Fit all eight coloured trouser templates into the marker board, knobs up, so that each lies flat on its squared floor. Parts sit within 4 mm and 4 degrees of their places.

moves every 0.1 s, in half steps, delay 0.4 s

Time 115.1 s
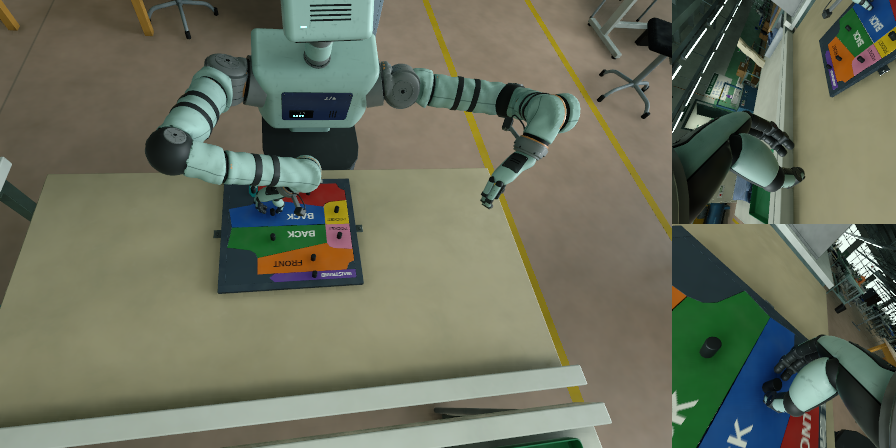C561 R482706373505600500401504512024t513521604i520558605m506558605e437631363 L611652355512596473576509565024t513479604i520442606m506442605e642651437

R427434438488518501500
R427430442486518503500
R426426446486518503500
R424424448486518503500
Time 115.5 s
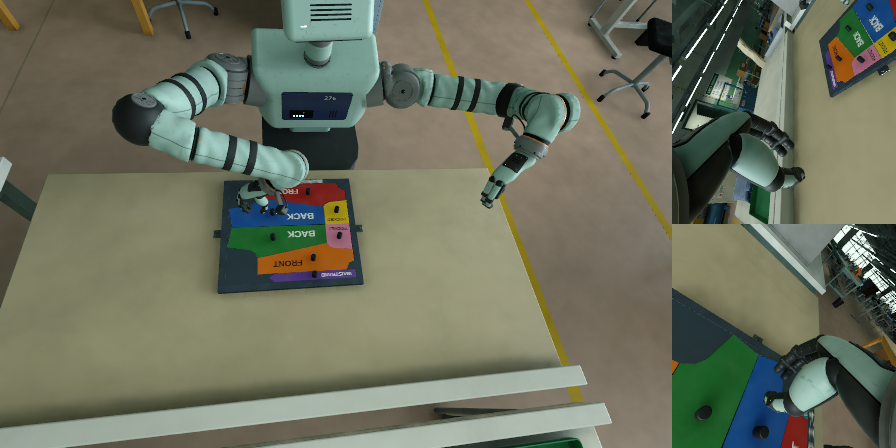C561 R469692361505600493402506521024t513521604i520558605m506558605e423620372 L610652355512596473576509565024t513479604i520442606m506442605e642651437

R422424452486518505500
R422422456486516505500
R424424460488516505500
R428428464488514505500
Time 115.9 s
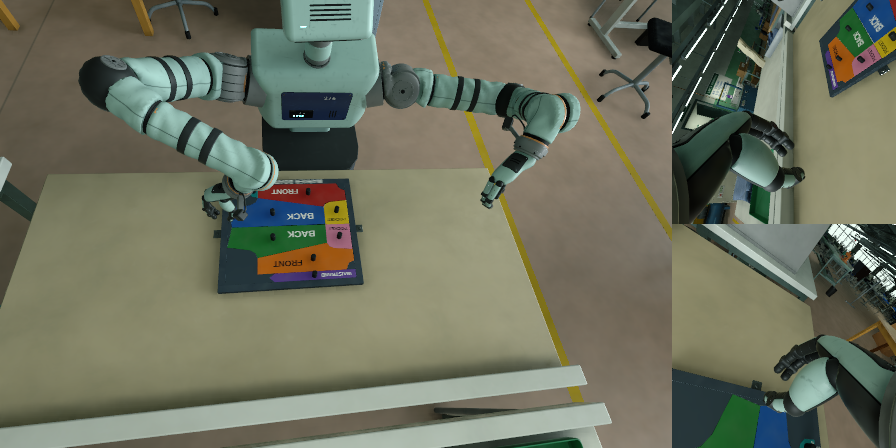C561 R453676348503599484406508533024t513521604i520558605m506558605e413611384 L611652355512596473576509565024t513479604i520442606m506442605e642651438

R439438473490510506500
R453452484494508506500
R474472491
R490490498
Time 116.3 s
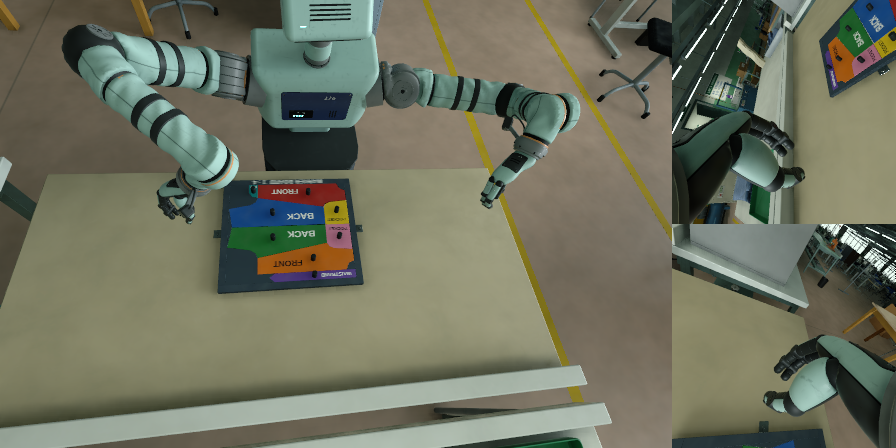C561 R439662339499597476410509543024t513521604i520558605m506558605e409607391 L610652355512596473576509565024t513479604i520442606m506442605e642651438

hold
hold
hold
hold
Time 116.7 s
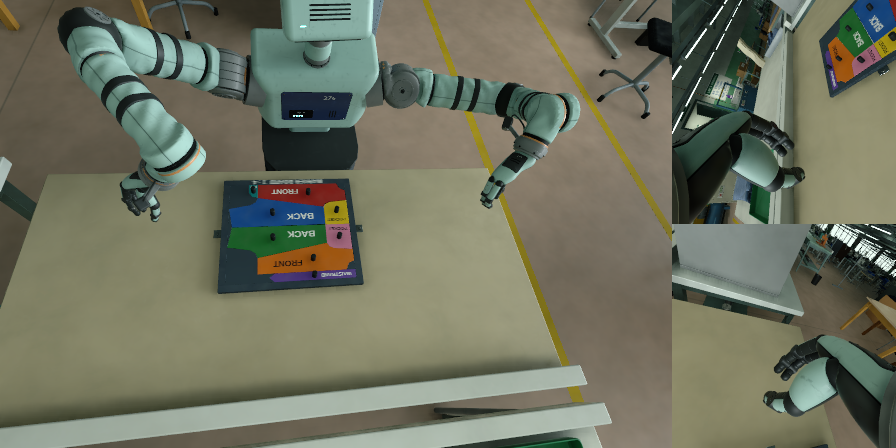C561 R429652335495596472413509548024t513521604i520558605m506558605e409603395 L610652355512596473576509565024t513479604i520442606m506442605e642651437

hold
hold
hold
hold
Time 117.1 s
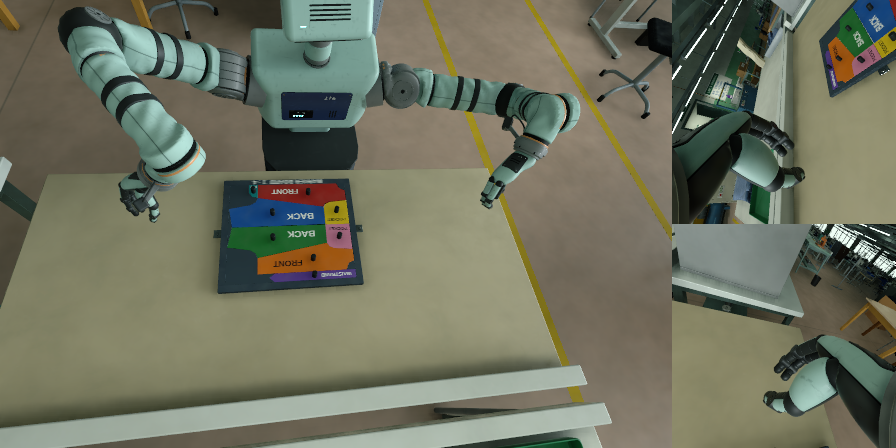C561 R428652334494596472413509548024t513521604i520558605m506558605e409603395 L610652355512596473576509565024t513479604i520442606m506442605e642651437

hold
hold
hold
hold
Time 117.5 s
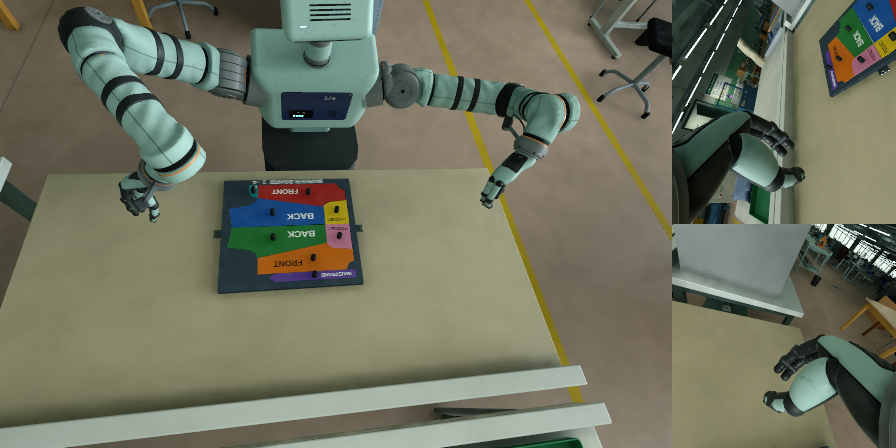C561 R428652334494596472413509548024t513521604i520558605m506558605e409603395 L610652355512596473576509565024t513479604i520442606m506442605e642651437

hold
hold
hold
hold
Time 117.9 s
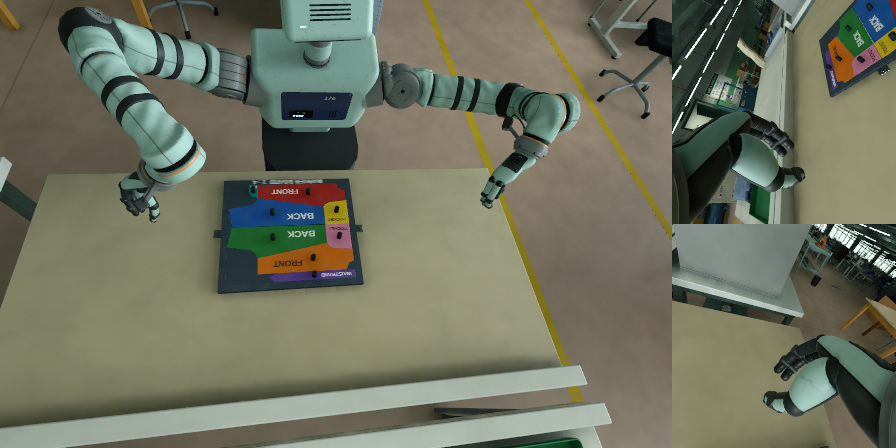C561 R428652334494596472413509548024t513521604i520558605m506558605e409603395 L610652355512596473576509565024t513479604i520442606m506442605e642651437

done
